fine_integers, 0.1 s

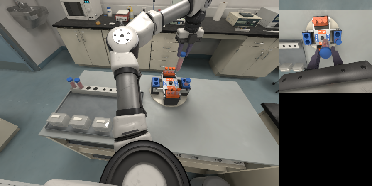R 801 -169 300, 0 0 -100, 21 -98 0, 33. Base. Head 6 50. Camera 247 8 609, 64 7 -77, 11 -99 0
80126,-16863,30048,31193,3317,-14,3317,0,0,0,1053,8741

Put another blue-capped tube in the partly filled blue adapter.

80797,-21663,29667,31353,1390,-32,0,-1,-6,0,1051,8738
